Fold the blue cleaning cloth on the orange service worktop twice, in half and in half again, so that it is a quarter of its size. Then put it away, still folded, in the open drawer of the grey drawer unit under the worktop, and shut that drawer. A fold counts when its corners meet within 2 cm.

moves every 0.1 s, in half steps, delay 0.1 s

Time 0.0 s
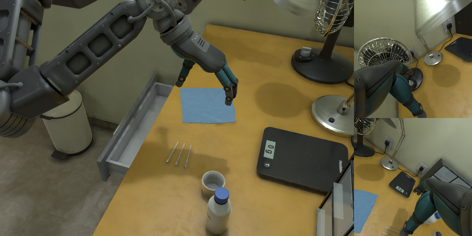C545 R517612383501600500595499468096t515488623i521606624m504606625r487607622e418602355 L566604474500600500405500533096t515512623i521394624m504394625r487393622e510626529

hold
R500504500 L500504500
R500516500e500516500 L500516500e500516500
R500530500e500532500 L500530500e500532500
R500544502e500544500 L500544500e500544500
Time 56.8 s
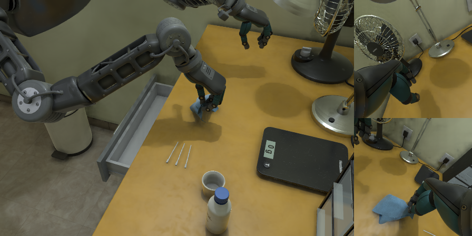C545 R521644407493599511596510473000t515539625i521552626m504552626r488547622e419628388 L561636462514599507401514498028t515475625i521431626m504432625r488431622e502627538

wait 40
R499504498 L493502494500504500500t501496499i500502499m500501500r500503500
R497508493 L483504486500512502500t501490498i500505499m500502499
R496516489 L469508474499522504500t500496499i500502500m500501500
R495522485 L459512466499530504500t500492498i500504499m500502499
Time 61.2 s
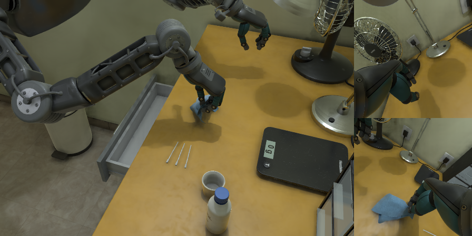C545 R521645407493599511596510473000t515539625i521552626m504552626r488547622e419629388 L559636460513599506401513504020t515469624i521435625m504433625r488434622e502627538

R494526482 L452514460499534504500t501488497i499507498m500504499
R492528480 L449514455499536506500t500504501i500499500m500499500
R494528480 L447514453499538506500t500502501i500500501m500500501
R494528480 L449514455499538506500t499510502i500496501e496508501
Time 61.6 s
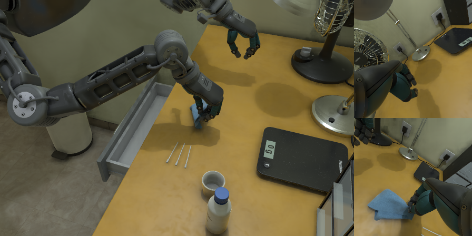C545 R520650403493599511596510473000t515539625i521552626m504552626r488547622e416631387 L549639452511599503404510528014t516465623i521437624m504434624r488434622e500631538

R494528482502500500500 L449516455499538506500i500498501
R494526482 L449520455499538506500
R494526482 L447524453501538506500
R496524483 L447528453501538506500
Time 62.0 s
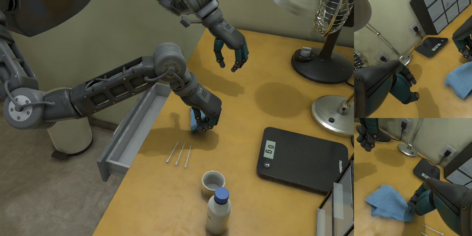C545 R519656399492599512596511473000t515539625i521552626m504552626r488547622e413633386 L536643441507600500417506556022t515472624i521434626m504435625r488434622e498633537

R496518489 L448530451501538506500
R497510493 L448530451501536506500
L451530454503536507500
R500502498 L455528456501534506500
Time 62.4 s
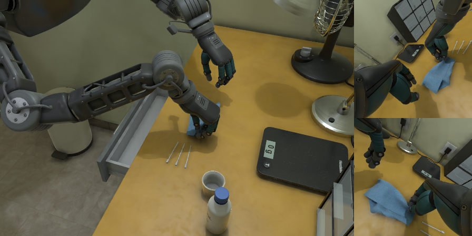C545 R518659397493599512596511473000t515539625i521552626m504552626r488547622e411634386 L525650431502600500434502576022t515472624i521434626m504435625r488434622e496635533

L467520467501526504500
R500500500502500500500 L476514478499516504500
R500500500 L488506489500508502500
hold
